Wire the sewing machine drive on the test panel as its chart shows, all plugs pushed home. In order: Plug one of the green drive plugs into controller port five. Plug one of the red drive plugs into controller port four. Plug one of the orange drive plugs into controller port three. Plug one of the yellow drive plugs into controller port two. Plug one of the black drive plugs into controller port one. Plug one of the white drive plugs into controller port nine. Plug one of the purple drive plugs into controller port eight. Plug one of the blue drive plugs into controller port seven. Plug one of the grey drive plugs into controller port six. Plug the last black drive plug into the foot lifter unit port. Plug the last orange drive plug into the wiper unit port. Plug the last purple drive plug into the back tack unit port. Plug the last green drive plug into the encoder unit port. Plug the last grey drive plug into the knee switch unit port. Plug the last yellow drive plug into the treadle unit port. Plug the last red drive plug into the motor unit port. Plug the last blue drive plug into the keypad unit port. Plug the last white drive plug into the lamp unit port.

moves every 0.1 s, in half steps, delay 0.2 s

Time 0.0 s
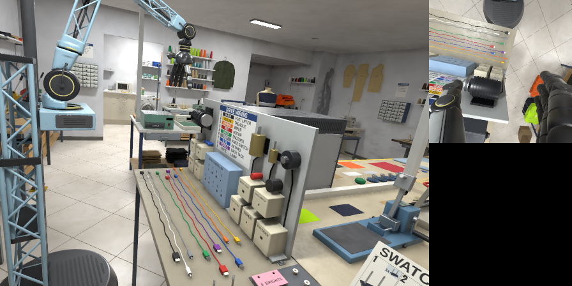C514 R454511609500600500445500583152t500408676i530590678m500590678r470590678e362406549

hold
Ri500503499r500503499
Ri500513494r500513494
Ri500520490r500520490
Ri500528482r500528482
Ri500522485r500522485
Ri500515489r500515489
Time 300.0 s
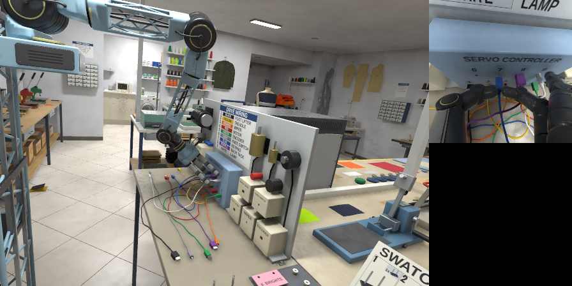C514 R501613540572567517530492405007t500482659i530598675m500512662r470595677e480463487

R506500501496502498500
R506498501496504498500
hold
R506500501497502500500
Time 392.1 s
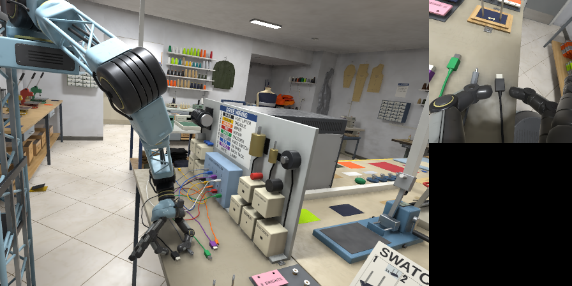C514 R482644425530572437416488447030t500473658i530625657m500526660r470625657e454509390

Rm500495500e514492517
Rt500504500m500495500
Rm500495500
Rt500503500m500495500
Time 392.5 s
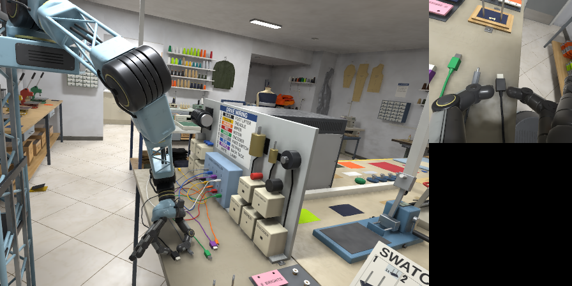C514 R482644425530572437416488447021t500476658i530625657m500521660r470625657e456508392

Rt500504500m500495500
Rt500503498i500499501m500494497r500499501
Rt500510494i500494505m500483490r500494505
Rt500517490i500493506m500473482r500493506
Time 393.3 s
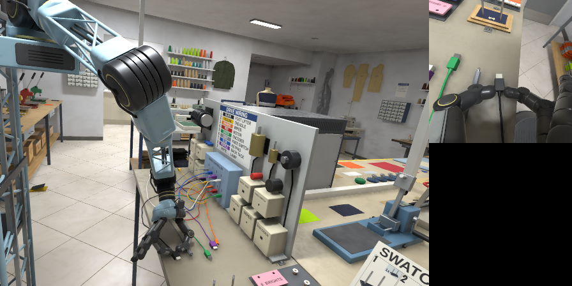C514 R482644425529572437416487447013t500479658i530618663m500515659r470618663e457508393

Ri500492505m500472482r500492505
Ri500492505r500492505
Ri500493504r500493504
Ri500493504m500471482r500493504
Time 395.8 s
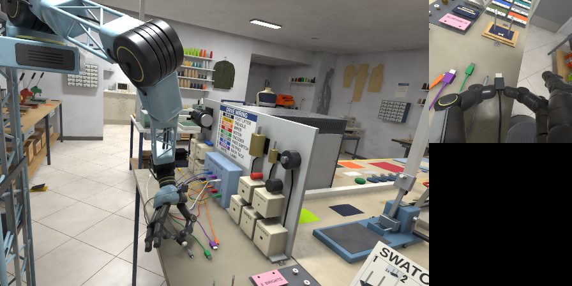C514 R485630428538572441425487436012t500480659i530594677m500515661r470593677e462493393

R532478539502460499500t500516491m500475484r500501500
R534486545502458499500t500518489m500473481
R534490549502458499500t500519488m500470479
R535496554502458499500
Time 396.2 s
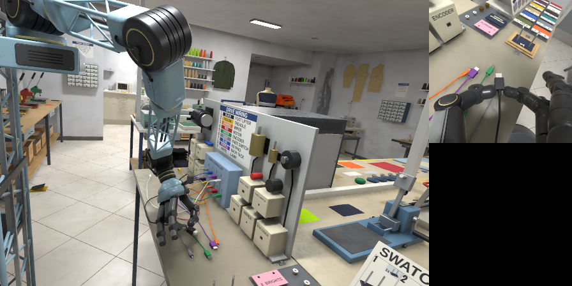C514 R492625435553572454445488417012t500480659i530595676m500515661r470594676e466484396

R536500558503458500500
R536504563503458500500
R536504563503460500500
R536504563503458500500
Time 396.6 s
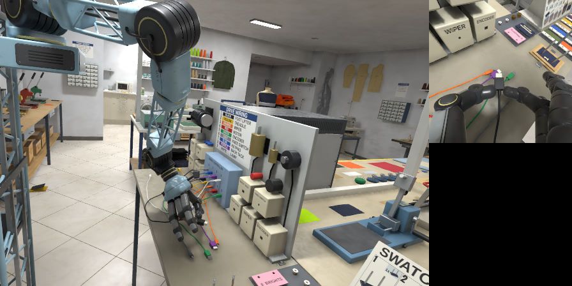C514 R499624447564572472472489405012t500480659i530595676m500515661r470595676e470479402

R536504563503458500500
R538504561503458500500e509486520
R541506562503460500500e508490519
R544510560503464500500
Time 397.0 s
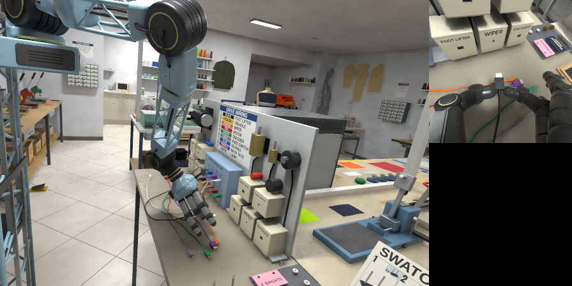C514 R507625460569572492500489401012t500480659i530595676m500515661r470595676e473475409

R547514560503470500500
R548518555501478502500
R546518548501484502500
R540512533
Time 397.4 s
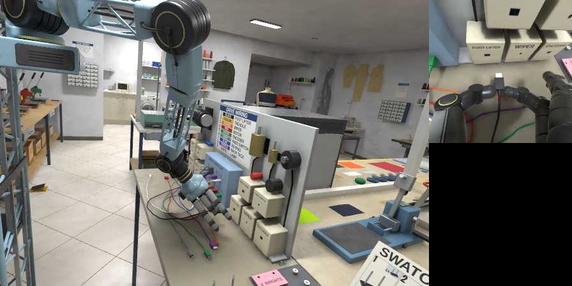C514 R515627473569572510524490404012t500480659i530595676m500515661r470595676e476474414

R531506520
R518502509
Rt500517490i500498501m500474482r500498501
R500498500t500513492i500494502m500479486r500494502
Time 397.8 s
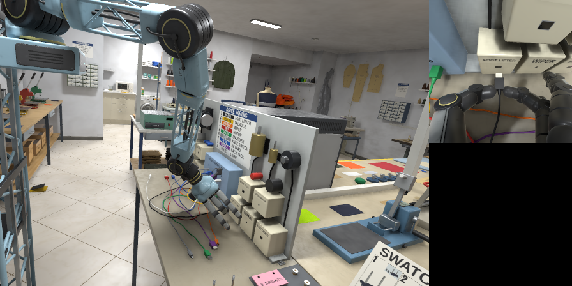C514 R524630480567572515531491405012t500480659i530595676m500515661r470595676e478475420

Rt500510494i500495502m500484490r500495502
Ri500498501r500498501
Rt500510495i500502499r500502499
R504500502500498497500
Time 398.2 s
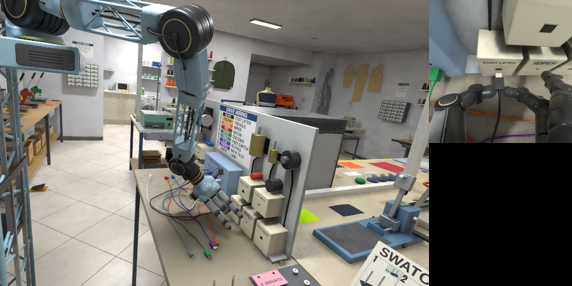C514 R524630481567572515531491405012t500480659i530591678m500515661r470591678e478475420

R509502503501498494500
R514504502503498493500i500502499r500502499
R514502502501498494500
R511502505
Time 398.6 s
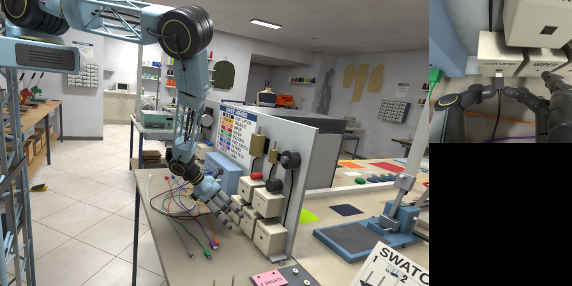C514 R525630481568571516532491406012t500480659i530592677m500515661r470592677e477476420

R509500506
R505500504
R506498501t500511494i500501500m500483489r500501500
Rt500512493m500480487
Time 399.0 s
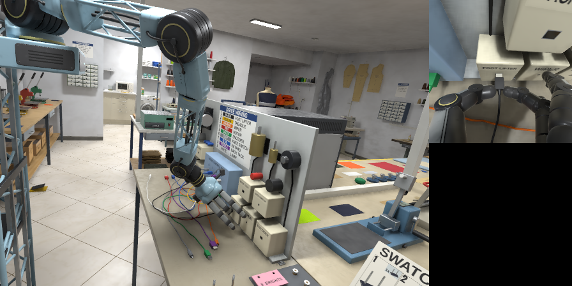C514 R528630482570570517532490406012t500480659i530593676m500515661r470593677e477478420

Rt500514492m500478485
Rt500516491m500475483
Rt500519488m500472479
R503500500500502500500m500470478
R504500502499504498500
hold
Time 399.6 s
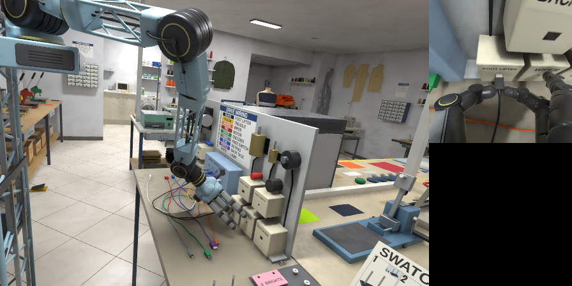C514 R528630482570570517533490406012t500480659i530594676m500515661r470594676e477478420

R506500501497502500500
R506500501497502500500
R506500501496504498500
hold
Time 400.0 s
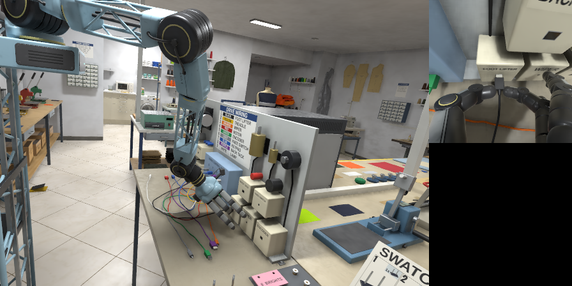C514 R528630482570570515531490405012t500480659i530594676m500515661r470594676e478478421

R507500503499504498500
R508500501499504498500
R508500501496504498500
R508500501496504498500
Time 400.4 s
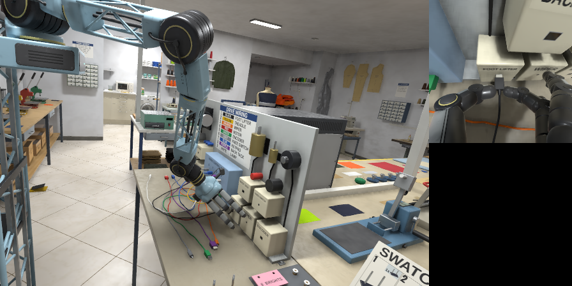C514 R528630482571569513529488405012t500480659i530594676m500515661r470594676e478478423

R510500500496504498500
R510500500497504500500
R510498500497504500500
R511500502496504498500
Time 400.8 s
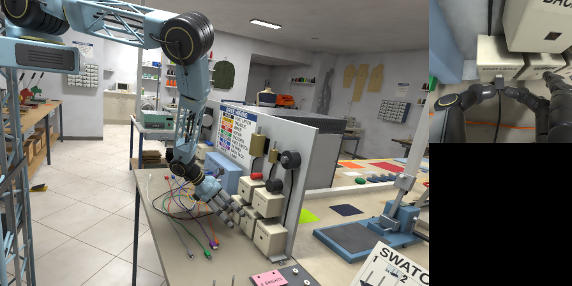C514 R528630482572569510527486405012t500480659i530594676m500515661r470594676e479479424

hold
R517498503
R521496505499502498500
R525496504
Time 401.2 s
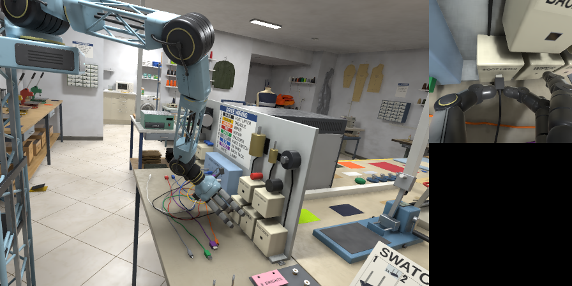C514 R528630482572569508525485404012t500480658i530594676m500515661r470594676e479479426

R528496505t500519488m500470479
R528498505
R528500505
R525502504
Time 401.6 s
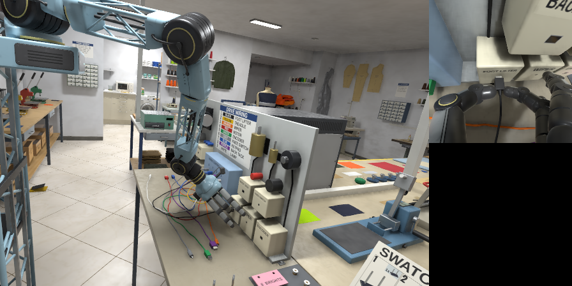C514 R528630483572569507524485404012t500480658i530594676m500516661r470594676e479478427

R521504502
R518504502
R517504503
R513502501
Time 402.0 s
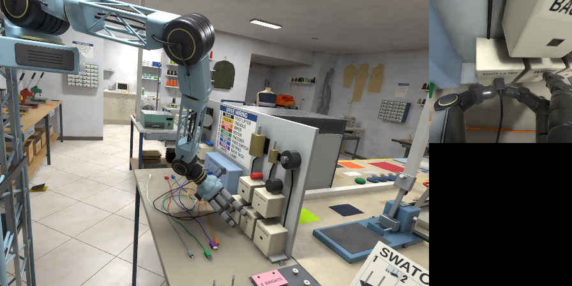C514 R530630483573568507524484404013t500481657i530594676m500516661r470594676e479479427

R506500498
R500500497
R498500497
hold
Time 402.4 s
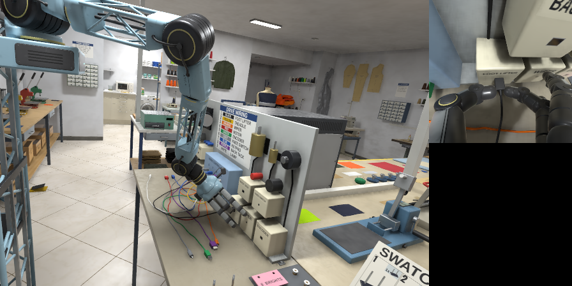C514 R530630483573568507524484404013t500481658i530594676m500516661r470594676e479479427

Rt500516491i500498501m500473482r500498501
Rt500515491i500499501m500474483r500499500
Rt500517490m500472480
Rt500519489i500501500m500470478
Rt500510495m500483491
Rt500499500i500499500m500499500
Ri500499500m500501500
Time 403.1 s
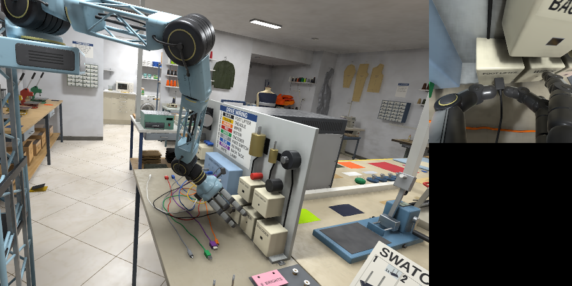C514 R530630483573568507524484404012t500481658i530594677m500516662r470593677e479479427

R499500498t500499500
Rt500499500m500502500
Rt500498500m500502500
Rt500495500i500502499m500506500r500502499
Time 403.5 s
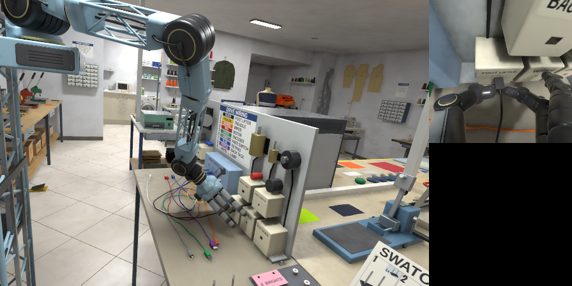C514 R529630483573568507524484404014t500480658i530593677m500516662r470593677e479479427

Rt500494500i500516492m500507499r500514493
Rt500497500i500520489m500505499r500517491
Ri500520487m500502499r500521488
Ri500516489m500500499r500519487
Ri500513491
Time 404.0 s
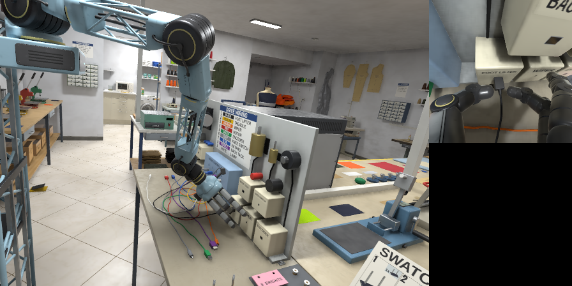C514 R529630483573568507524484404025t500475658i530605671m500523661r470604672e479479427

Rr500509493
Ri500504496
hold
Ri500503497
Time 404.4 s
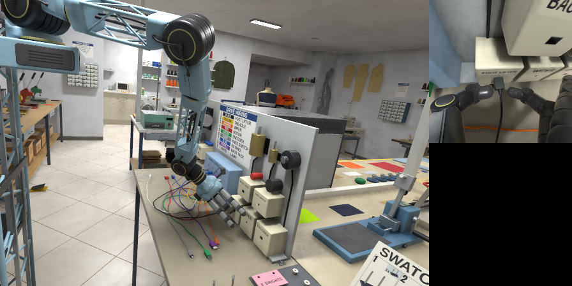C514 R529630483573568507524484404025t500475658i530623659m500523660r470622659e479479427

R496492501i500503497
R489480498i500503497
R477468492500504500500i500503497
R462464480500510500500i500503497
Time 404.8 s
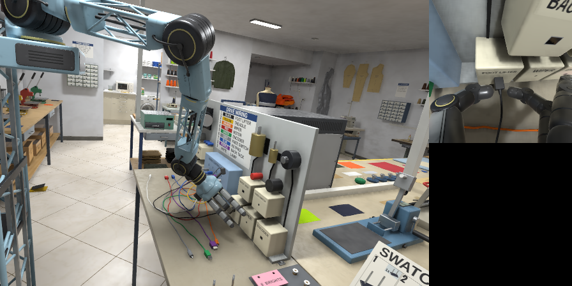C514 R529630483573568507524484404024t500475658i530621661m500523660r470624657e479479427

R448462468500520500500i500503497
R440462456500530500500
R442468452500538497500i500506494
R455476456500540497500
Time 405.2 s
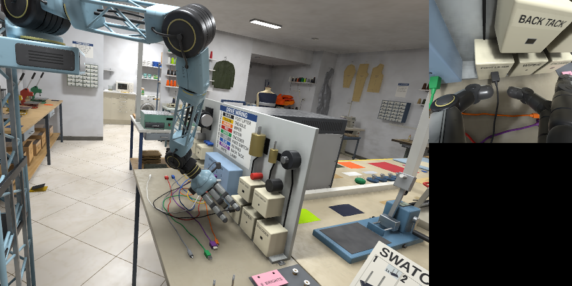C514 R522623479573568502518484403025t500475658i530618663m500523660r470624657e479473424

R470484465499540498500
R488492472499540498500e497524500
R498500480499540498500e498532504
R506504481499540498500e498534504
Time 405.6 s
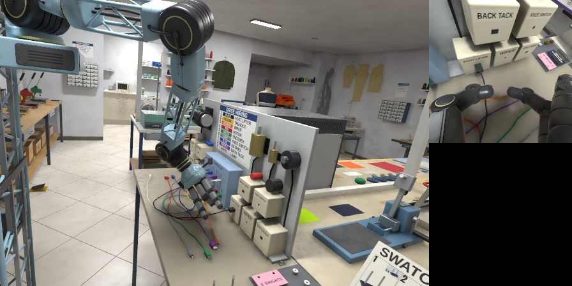C514 R513617470572568484492485401025t500475658i530619662m500523660r470624657e478473420

R510506483499540498500e499536508
R509506484499540498500
R509504484499540498500
R510504483499540498500
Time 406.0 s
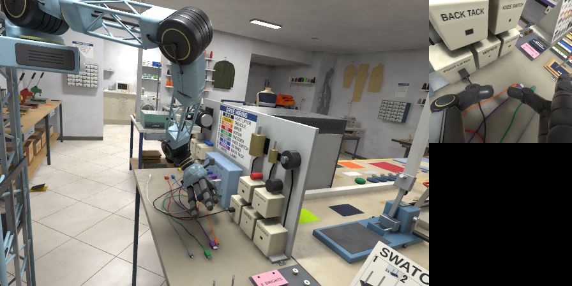C514 R513618465565567465465485407025t500475658i530619662m500523660r470624657e477479420

R512504482498540497500
R511504485497538500500
R510504483497538500500
R512504482499538498500
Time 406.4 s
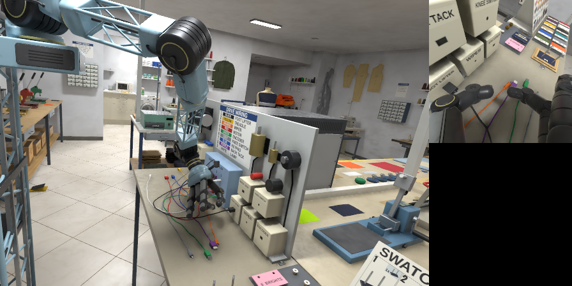C514 R515618461554566448441485421025t500475658i530619662m500523660r470624657e477485422

R509508482499540498500e493538505
R509512482499540498500e492542506
R506524481497538500500
R504534478497538500500
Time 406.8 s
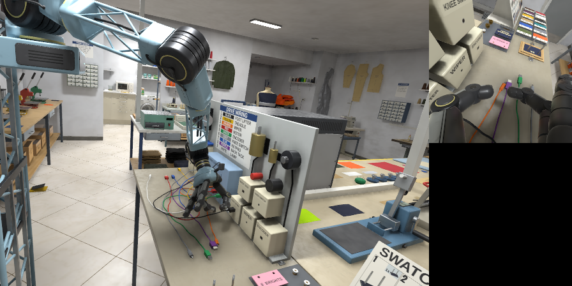C514 R517619457538565434422485440025t500475658i530619662m500523660r470624657e476491423

R500546478499536498500
R495552479499530498500e498536533
R493546483499522498500e505520538
R498532490499516498500e506506533
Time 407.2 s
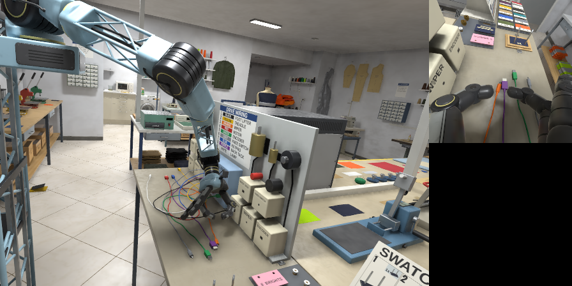C514 R517626453519564426408485463025t500475658i530619662m500523660r470624657e474501426

R498518494500510500500e503506522
hold
R499502498
hold
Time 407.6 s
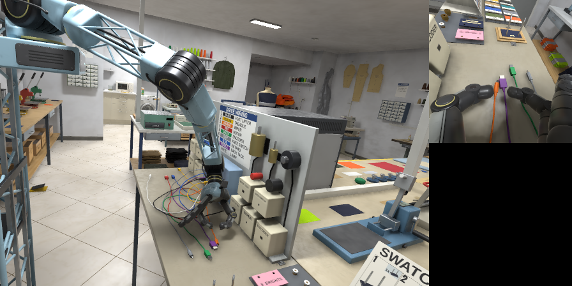C514 R516633450510563423404486476025t500475658i530619662m500523660r470624657e475504433

hold
R503512498500496500500
R505528494500494500500e503502518
R506540491500492500500e505500528
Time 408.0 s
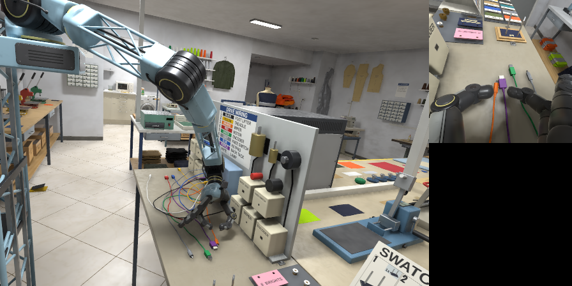C514 R516634450510564423404485476025t500475658i530619662m500523660r470624657e475504433

R507540493500492500500e503506529
R503534493e500510522
R500526497e499508520
R500514500e501502512
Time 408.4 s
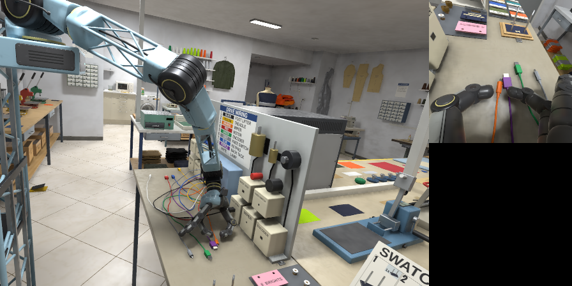C514 R518641448514563424406485471025t500475658i530619662m500523660r470624657e475506437

hold
R500502500
Rr500500499
hold
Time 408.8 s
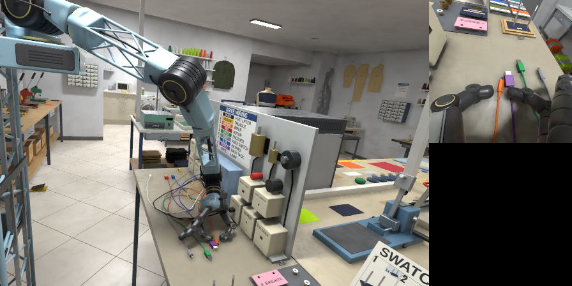C514 R518644448514564424406485470024t500475658i530619662m500522660r470624657e476507440

hold
Rr500501499
Rr500501500
hold
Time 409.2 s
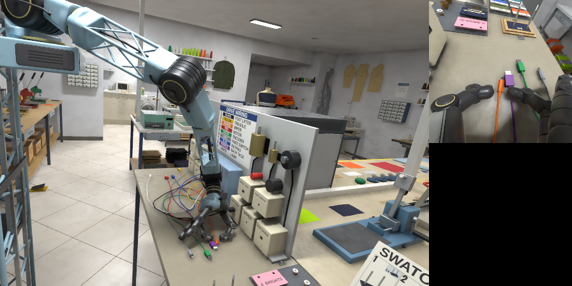C514 R518644448514564424406485470024t500475658i530619662m500523660r470624657e476507440

hold
hold
hold
hold
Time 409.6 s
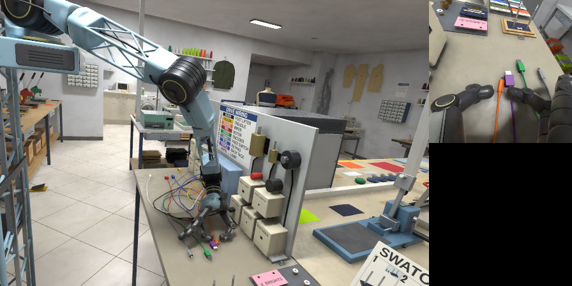C514 R518644448514564424406486470024t500475658i530619662m500523660r470626656e476507440

Rt500500501m500499500
Rt500504500m500495500
R499502498t500505500
Rm500495500
